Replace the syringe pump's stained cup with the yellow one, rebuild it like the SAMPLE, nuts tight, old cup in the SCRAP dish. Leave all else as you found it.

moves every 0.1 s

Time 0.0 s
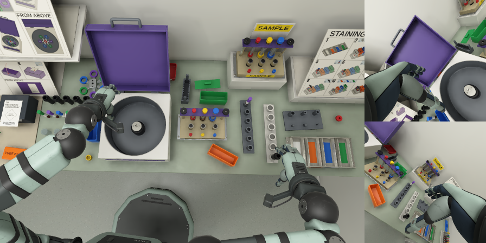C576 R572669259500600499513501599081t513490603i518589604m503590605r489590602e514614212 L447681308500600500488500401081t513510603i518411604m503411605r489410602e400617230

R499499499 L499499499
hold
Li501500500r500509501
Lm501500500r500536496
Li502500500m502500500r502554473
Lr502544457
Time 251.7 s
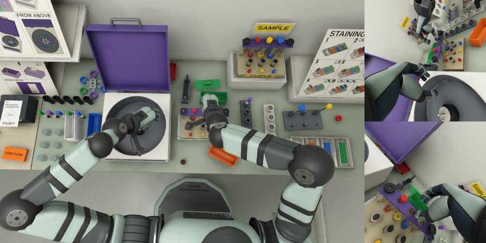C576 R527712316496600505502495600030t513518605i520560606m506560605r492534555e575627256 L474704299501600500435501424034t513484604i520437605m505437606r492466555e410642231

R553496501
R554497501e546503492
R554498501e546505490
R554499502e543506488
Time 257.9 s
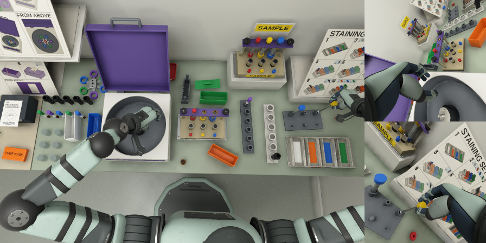C576 R651715322499600500502500600013t513526605i520550606m505553605r492534552e637649231 L474704299501600500435501424034t513484604i520437605m505437606r492466555e410642231

R479453498e490480496
R468457497
R461463497
R456471497
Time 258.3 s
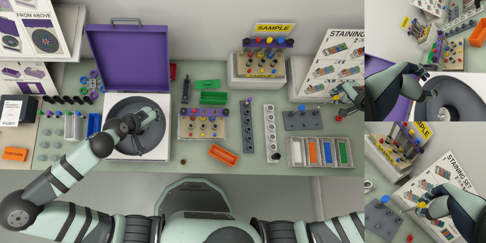C576 R638697321499600500502500600013t513526605i520550606m505553605r492535550e632640228 L474704299501600500435501424034t513484604i520437605m505437606r492466555e410642231

R452476497
R449481496t500508498
R448484496t500509498r500501499
R448488497i499495498
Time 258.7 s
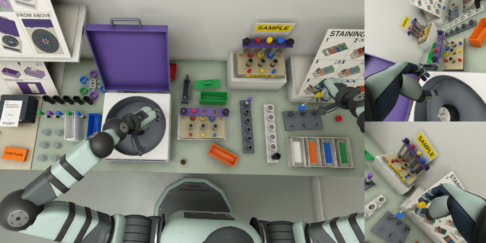C576 R617688320500600500502500600013t512526605i520550606m505553605r492535550e626632227 L474704299501600500435501424034t513484604i520437605m505437606r492466555e410642231

R447490497
R447493496499500501500r500500499
R447494496e481489511
R447496496
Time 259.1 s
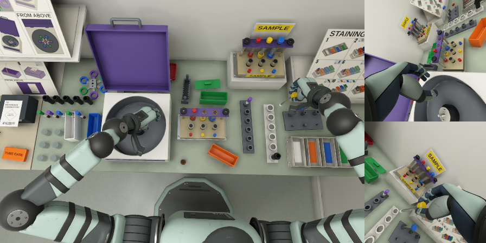C576 R594685319499600499503501600013t512526605i520549605m505553605r492535549e618626230 L474704299501600500435501424034t513484604i520437605m505437606r492466555e410642231

R447498496
R448499496
R447500497
R447501496
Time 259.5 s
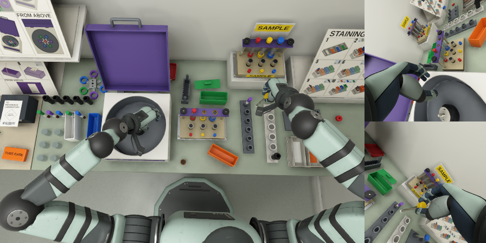C576 R571685318500600499503501600013t512526605i520549605m505553605r492535548e606621235 L474704299501600500435501424034t513484604i520437605m505437606r492466555e410642231

R447502496t501507498i500497499
R448503496r500500501
R449505496
R449507496t501508498
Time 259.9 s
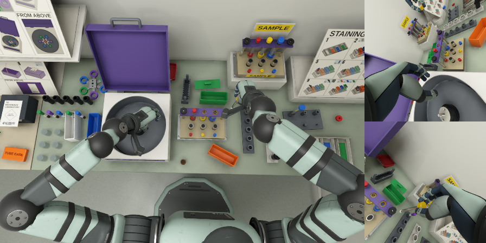C576 R548686316500600499503501600013t512526605i520550605m505553605r492535549e590618240 L474704299501600500435501424034t513484604i520437605m505437606r492466555e410642231

R449508497
R455510497e466505515
R464511497
R478511498i499496499
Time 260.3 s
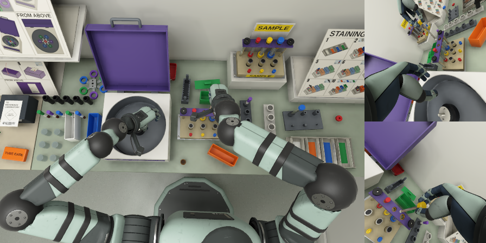C576 R528691315500600499503501600013t512526605i520550605m505553605r492535549e575619246 L474704299501600500435501424034t513484604i520437605m505437606r492466555e410642231

R491511498t501509498
R499508498
R501504499
R501501499
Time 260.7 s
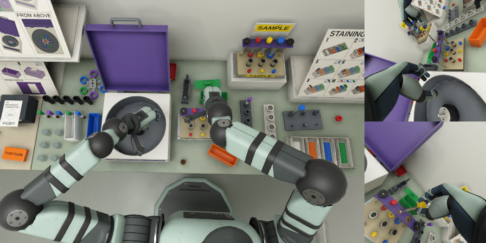C576 R525694315499600499503501600013t512526605i520550606m505553605r492535549e573621247 L474704299501600500435501424034t513484604i520437605m505437606r492466555e410642231

hold
hold
hold
R502499499
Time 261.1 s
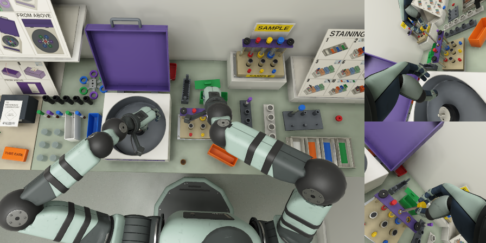C576 R525695315499600499502501600013t512526605i520550606m505553606r492535549e573621247 L474704299501600500435501424034t513484604i520437605m505437606r492466555e410642231

R503499499
R503500499
hold
hold
hold
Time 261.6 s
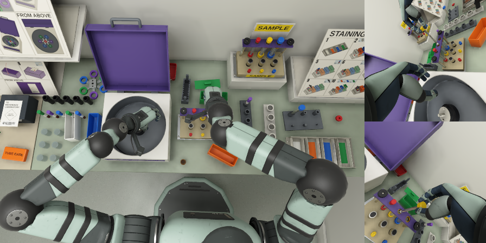C576 R526695315499600499502501600013t512526605i520550606m505553606r492535549e573621248 L474704299501600500435501424034t513484604i520437605m505437606r492466555e410642231

R501501499
R500503500
R500504500
R500504499
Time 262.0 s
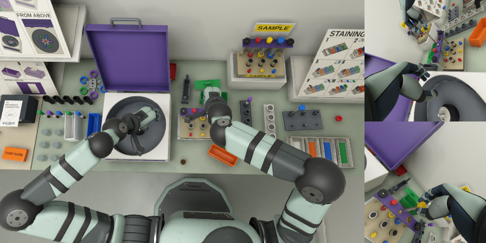C576 R525696315499600499502501600013t512526605i520550606m505553606r492535549e573621248 L474704299501600500435501424034t513484604i520437605m505437606r492466555e410642231

R501504498
R501503499
R501502499
R501501499
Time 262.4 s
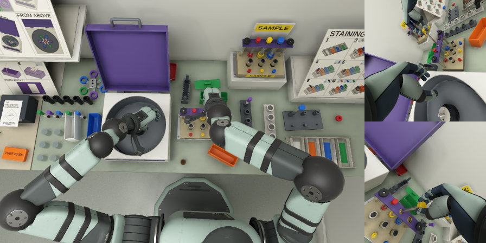C576 R525698315499600499502501600013t512526605i520550606m505553606r492535549e573622249 L474704299501600500435501424034t513484604i520437605m505437606r492466555e410642231

hold
hold
R502503498500500501500
R503508497501500502500
R502514498
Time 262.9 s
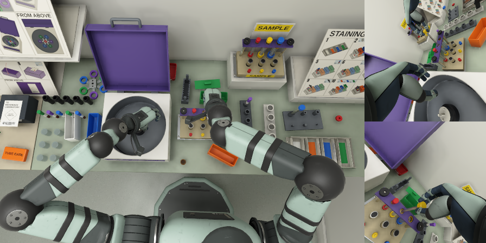C576 R526700315498600500503500600013t512526605i520550606m505553606r492535549e574622250 L474704299501600500435501424034t513484604i520437605m505437606r492466555e410642231

R501519499
R501525499
R501529499
R501528499t502509498
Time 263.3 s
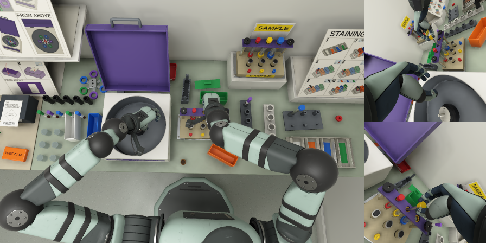C576 R526710315498600500502500600013t512526605i520550606m505553606r492535549e572626254 L474704299501600500435501424034t513484604i520437605m505437606r492466555e410642231

R501526498
R501520498
R501512499t501507498
R501505499
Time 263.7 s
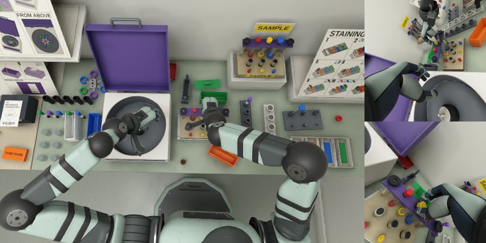C576 R525719315498600500502500600013t513526605i520550606m505553606r492535549e570629258 L474704299501600500435501424034t513484604i520437605m505437606r492466555e410642231

hold
hold
Rt500504499i500498499m500498499
Rt500500501i500499500m500499500
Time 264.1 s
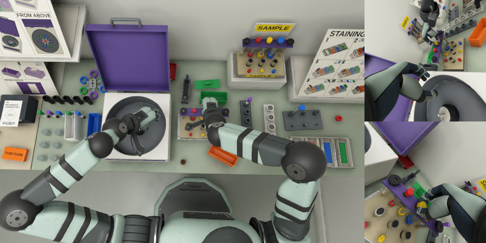C576 R525720315498600500502500600013t513526605i520550606m505553605r492535549e570629258 L474704299501600500435501424034t513484604i520437605m505437606r492466555e410642231

Rt500499500i500501500m500501500
hold
Rt500499499i500502500m500502500
Rm500502500
Rt500495500i500506500m500505500
Rt500493500i499509500m500508500r500499503
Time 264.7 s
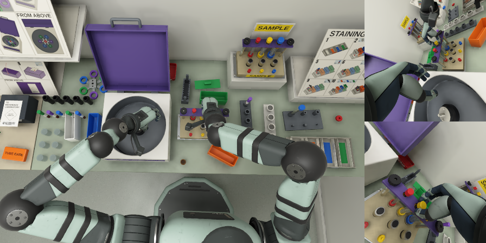C576 R525720315498600500502500600019t513523605i520553606m505556606r492535549e570629258 L474704299501600500435501424034t513484604i520437605m505437606r492466555e410642231

Ri499509500r500499504
Rm500503500r500499504
Rr500499503
hold
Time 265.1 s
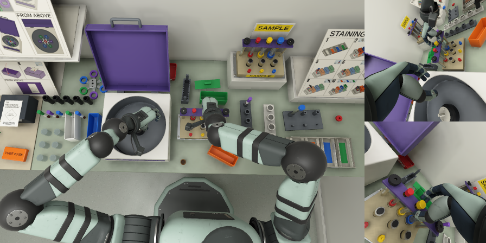C576 R525720315498600500502500600032t513517605i519562606m505562606r492534554e570629258 L474704299501600500435501424034t513484604i520437605m505437606r492466555e410642231

Rr500500502
hold
R501495499
R501487499
R507482499
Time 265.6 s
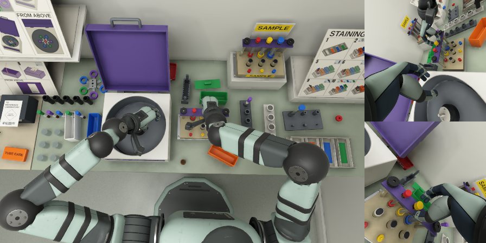C576 R526716315498600500502500600033t513517605i519562606m505562606r492534556e571628257 L474704299501600500435501424034t513484604i520437605m505437606r492466555e410642231

R516484500
R529489500
R542491501e537497494
R551494501
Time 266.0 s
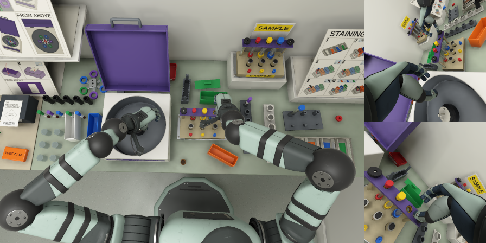C576 R540712316498600500502500600033t513517605i519562606m505562606r492534556e582626254 L474704299501600500435501424034t513484604i520437605m505437606r492466555e410642231

R555496501
R556497501
R556498501
R556500501
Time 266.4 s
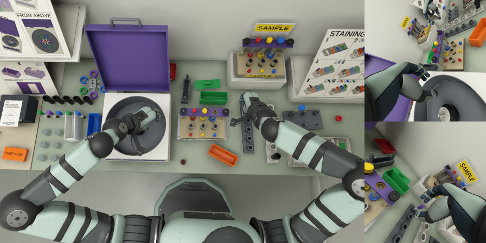C576 R564711317498600500502500600033t513517605i519562606m505562606r492534556e601626248 L474704299501600500435501424034t513484604i520437605m505437606r492466555e410642231

R557500502500500499500
R557501502e539515483
R556501501
R556503501
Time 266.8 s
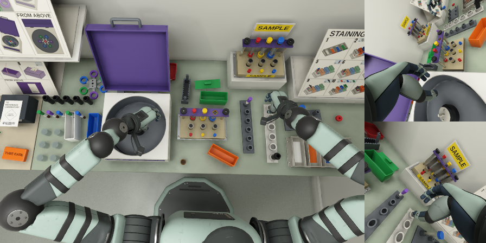C576 R588712318498600499502501600033t513517605i519562606m505562606r492534556e619632240 L474704299501600500435501424034t513484604i520437605m505437606r492466555e410642231

R556503502
R556504502
R555505501
R551508501
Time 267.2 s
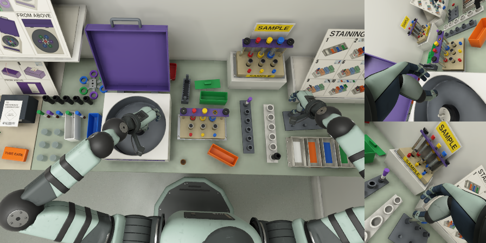C576 R612714319498600499502501600033t513517605i519562606m505562606r492534556e630639232 L474704299501600500435501424034t513484604i520437605m505437606r492466555e410642231

R544509501501500499500
R531510500
R516511500
R506509499
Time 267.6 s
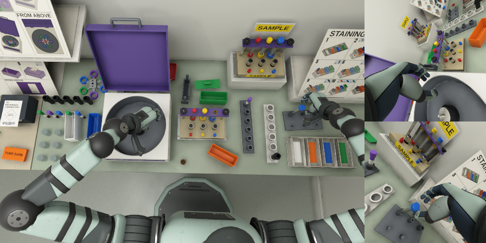C576 R624719320499600500502500600033t513517605i519562606m505562606r492534556e634644231 L474704299501600500435501424034t513484604i520437605m505437606r492466555e410642231

R501504499
hold
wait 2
R499499499
hold
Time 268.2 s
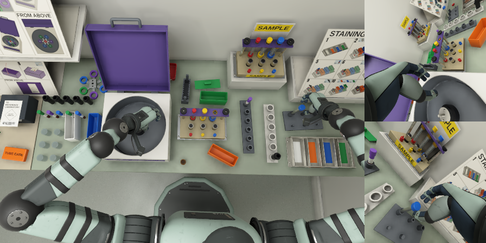C576 R624720320499600500502500600033t513517605i519562606m505562606r492534556e635645231 L474704299501600500435501424034t513484604i520437605m505437606r492466555e410642231

R497499499
hold
hold
hold
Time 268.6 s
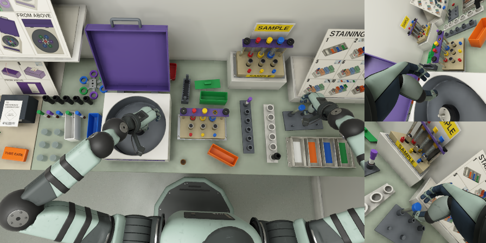C576 R623720320499600500502500600033t513517605i519562606m505562606r492534556e634645231 L474704299501600500435501424034t513484604i520437605m505437606r492466555e410642231

R501503501
R503506502500499500500
R502508501
R501510499
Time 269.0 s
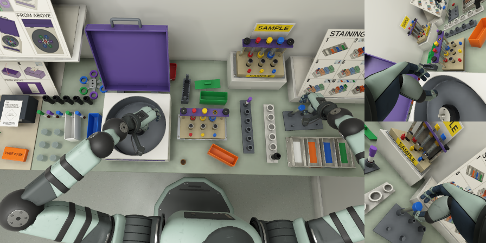C576 R624723321499600500501500600033t513517605i519562606m505562606r492534556e635646232 L474704299501600500435501424034t513484604i520437605m505437606r492466555e410642231

R500510499e503508504
R499508499
R499505499
hold
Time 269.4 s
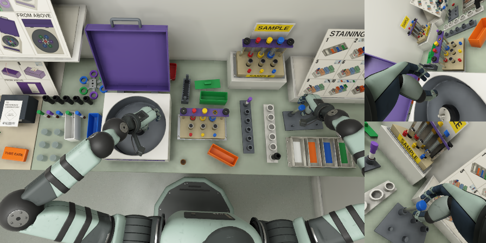C576 R624726321499600500501500600033t513517605i519562606m505562606r492534556e636648233 L474704299501600500435501424034t513484604i520437605m505437606r492466555e410642231

R500499499
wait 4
R500499499
hold
hold
Rt500505500i500495500m500496500
Rt500506500i500493500m500494500
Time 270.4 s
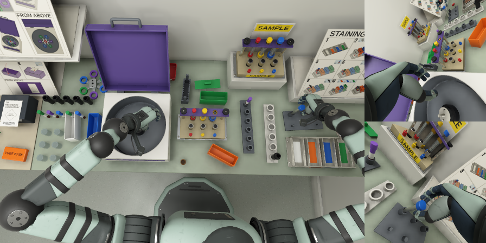C576 R624726321499600500501500600028t513519605i519560606m505560606r492534556e636648233 L474704299501600500435501424034t513484604i520437605m505437606r492466555e410642231

Rt500506500i500493500
Rt500506500i500493500m500494500
Rt500505500i500493500m500494500
Rt500500499i500498499m500494499
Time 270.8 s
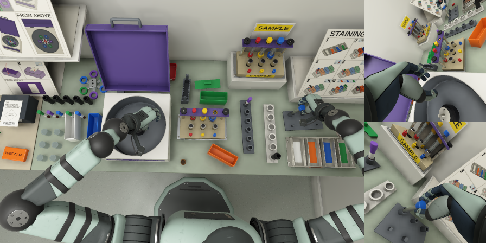C576 R624726321499600500501500600018t513523605i520553606m505554606r492534556e636648233 L474704299501600500435501424034t513484604i520437605m505437606r492466555e410642231

Rt500505499i500496499m500499499
Rt500511497i500496498m500498498r500500498
R500493499t500510498m500499499
R500483498t501509498m500497499r500500497
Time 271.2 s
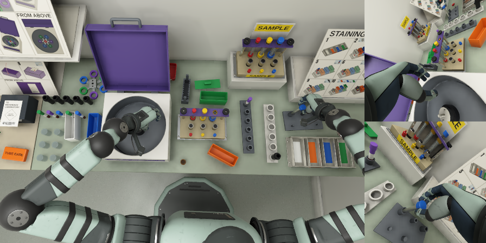C576 R624724321499600500501500600017t512524605i521553606m505554605r492534554e636648233 L474704299501600500435501424034t513484604i520437605m505437606r492466555e410642231

R497472498i499495499
R492465498r500500498
R482463498t502509498m500496499r500500498
R468464497r500500498
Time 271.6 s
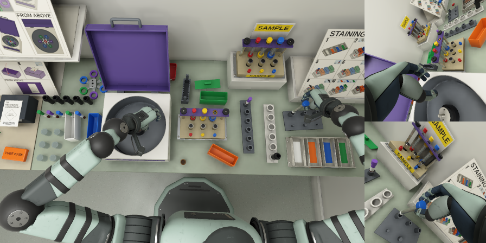C576 R619710320499600500501500600017t513524605i520553606m505554606r492534551e633642230 L474703299501600500435501424034t513484604i520437605m505437606r492466555e410642231

R457468497r500500498
R452473497r500500498
R450477496
R449480496499500501500e477483509
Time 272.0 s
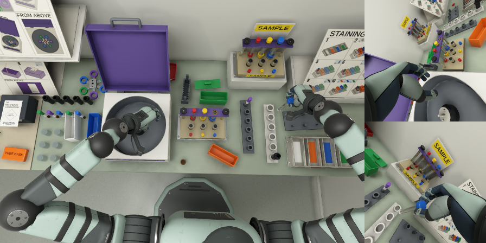C576 R598699319499600500501500600017t513524605i520553606m505554606r492534549e624632231 L474704299501600500435501424034t513484604i520437605m505437606r492466555e410642231

R448482496m500496498r500501499e476484511
R448485496
R448486496
R447487495
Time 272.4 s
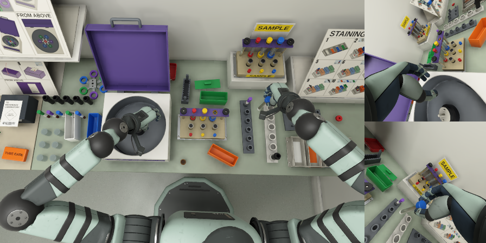C576 R575693318499600499501501600017t513524605i520553606m505554605r492535548e612624235 L474704299501600500435501424034t513484604i520437605m505437606r492466555e410642231

R447488495
R447490496
R447493496500500501500
R447496496
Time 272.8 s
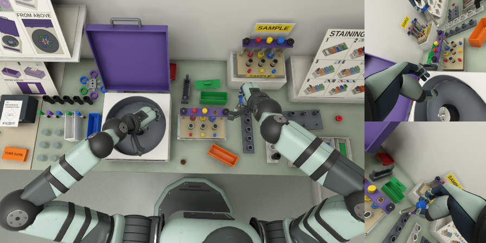C576 R552689316498600499502501600017t513524605i520553606m505554605r492535548e596619239 L474704299501600500435501424034t513484604i520437605m505437606r492466555e410642231

R451500496
R459506496
R473511497
R488513498
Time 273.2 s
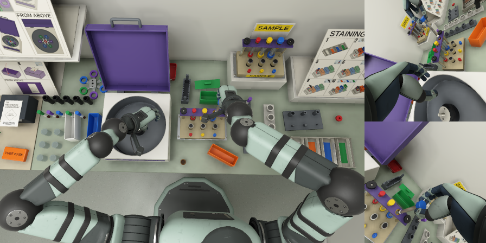C576 R536692315498600500502501600017t513524605i520553606m505554605r492535548e583618243 L474704299501600500435501424034t513484604i520437605m505437606r492466555e410642231

R498511499
hold
hold
R501499498
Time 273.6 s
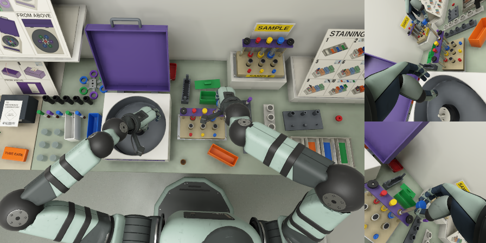C576 R536695315498600499502501600017t513524605i520553606m505554605r492535548e582619245 L474704299501600500435501424034t513484604i520437605m505437606r492466555e410642231

hold
R501500499
R501502501
R501504501
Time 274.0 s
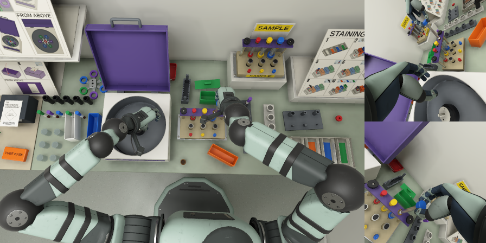C576 R536695315498600500502501600017t513524605i520553606m505554605r492535548e582619245 L474704299501600500435501424034t513484604i520437605m505437606r492466555e410642231

R501505500
R501505499
R501504499
R501503498
